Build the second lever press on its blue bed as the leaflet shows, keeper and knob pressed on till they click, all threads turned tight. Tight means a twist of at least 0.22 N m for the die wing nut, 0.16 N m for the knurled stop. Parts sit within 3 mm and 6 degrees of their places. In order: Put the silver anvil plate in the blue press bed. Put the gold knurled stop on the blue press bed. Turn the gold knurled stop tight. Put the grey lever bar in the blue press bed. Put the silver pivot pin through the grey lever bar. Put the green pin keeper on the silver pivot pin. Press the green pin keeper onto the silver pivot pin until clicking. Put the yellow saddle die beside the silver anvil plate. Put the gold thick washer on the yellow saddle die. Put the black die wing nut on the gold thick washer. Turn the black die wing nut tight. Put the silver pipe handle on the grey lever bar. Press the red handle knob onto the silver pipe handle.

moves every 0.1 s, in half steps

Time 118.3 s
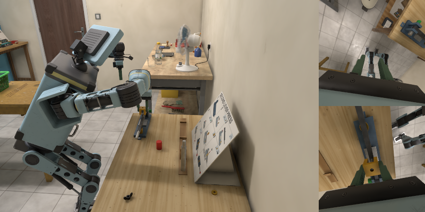C525 R472658563500600500401500510038e465598486 L432633639503598481517480403039e383606705

R500530496500500498500
R500522498
R498512500e500498504
R498506500
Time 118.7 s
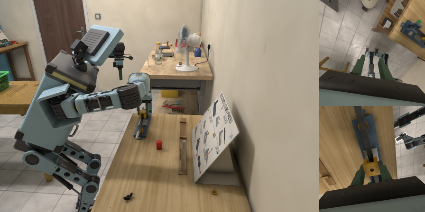C525 R472662562501600500401501510038e465600485 L432633639503598481517480403039e383606705

R500508500
R500516500
R500522500
R500526500
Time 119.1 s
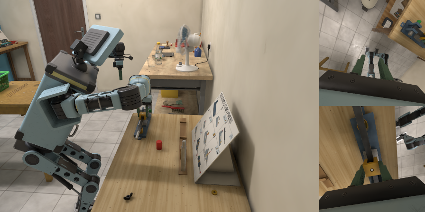C525 R472666563501600500401501510038e466602486 L432633639503598481517480403039e383606705

R500526500
R500520500
R500512500
R500506500
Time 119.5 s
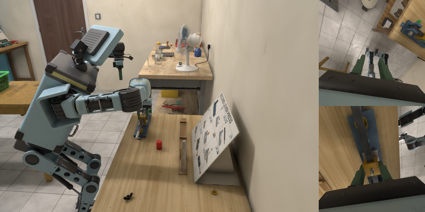C525 R472670563501600500401501510038e466604486 L432633639503598481517480403039e383606705

hold
hold
R500502500500500500517
hold
hold
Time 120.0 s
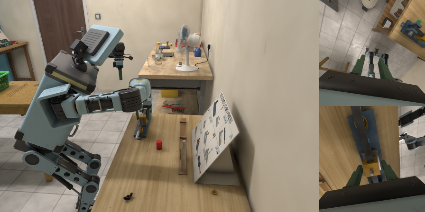C525 R472670563501600500401501510054e466604486 L432633639503598481517480403039e383606705

hold
R500484500
R500456500
R502436490500502500484
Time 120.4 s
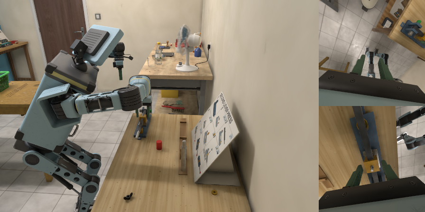C525 R472664562501600500401501510055e466603486 L432633639503598481517480403039e383606705

R503434470502506498500
R513454446506510494500e478474437
R528482423508514494500
R550502427506516494500
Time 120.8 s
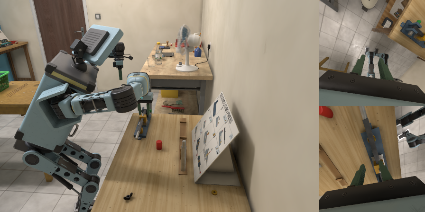C525 R477657550505600504402504519039e461598473 L432633639503598481517480403039e383606705

R573510450506516494500
R567508474506512494500
R534504489
R508500498
